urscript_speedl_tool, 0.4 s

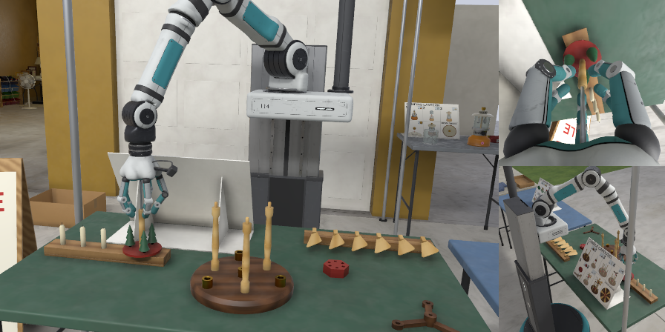R -273 385 1143, 0 100 0, -98 0 -20, 43, tips 0 -30 146, 28 -9 147, 18 24 147, -17 24 147, -28 -9 147. Base. Camera 529, 1 22 98, 100 -3 0

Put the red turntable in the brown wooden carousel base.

speedl(in_tool([0.000, 0.000, 0.000, 0.00, 0.00, 0.00]), a=5)
rq_move(207)
set_thumb([0.000, 0.016, 0.002])
set_index([-0.017, 0.007, 0.000])
set_middle([-0.010, -0.015, 0.000])
set_ring([0.010, -0.015, 0.000])
set_little([0.017, 0.007, 0.000])
set_base([0.000, 0.000, 0.000])
